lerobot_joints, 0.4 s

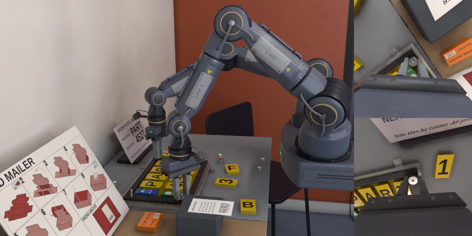R joints -2 78 24 50 -48 66 -138, 629 -57 845, 0 0 -100, -14 -99 0, 23. L joints -15 53 -34 101 14 29 121, 469 253 845, 0 0 -100, 66 75 0, 23. Torso joints 575. Base. Camera 202 1341 1413, 23 -93 -28, -97 -23 -4
{"right_j1.pos": -2.0, "right_j2.pos": 77.9, "right_j3.pos": 23.7, "right_j4.pos": 50.5, "right_j5.pos": -48.3, "right_j6.pos": 65.9, "right_j7.pos": -138.5, "right_grip.pos": 21, "left_j1.pos": -15.1, "left_j2.pos": 53.0, "left_j3.pos": -34.0, "left_j4.pos": 101.1, "left_j5.pos": 13.5, "left_j6.pos": 29.3, "left_j7.pos": 120.6, "left_grip.pos": 21, "t1.pos": 575.2, "forward.pos": 0.0, "left.pos": 0.0, "turn_left.pos": 0.0}

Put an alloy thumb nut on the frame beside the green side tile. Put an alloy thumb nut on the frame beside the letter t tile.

{"right_j1.pos": -2.6, "right_j2.pos": 78.3, "right_j3.pos": 22.3, "right_j4.pos": 49.6, "right_j5.pos": -46.8, "right_j6.pos": 65.7, "right_j7.pos": -129.5, "right_grip.pos": 0, "left_j1.pos": -13.5, "left_j2.pos": 52.6, "left_j3.pos": -31.9, "left_j4.pos": 101.0, "left_j5.pos": 10.1, "left_j6.pos": 28.9, "left_j7.pos": 113.8, "left_grip.pos": 0, "t1.pos": 575.1, "forward.pos": -0.1, "left.pos": 0.0, "turn_left.pos": 0.0}
